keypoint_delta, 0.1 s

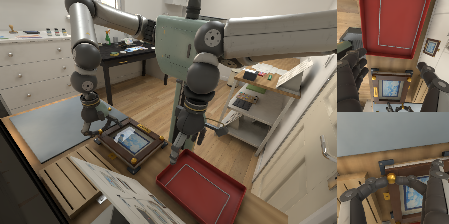R -232 449 474, 6 99 9, 63 -10 77, 12, tips 0 -17 128, 23 84 143, 0 12 130, -23 81 144. L 91 355 334, -1 100 -1, -60 -1 -80, 105, tips 0 62 145, 23 -60 147, 0 -61 146, -23 -60 147. Base. Camera 498, 6 56 83, 99 -11 0

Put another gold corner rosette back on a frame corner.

R499504499508498509493501491t500512493i500505496m500481488r500500500 L500500500497500497502500504t500500500i500500500m500500501r500500500 B500500500
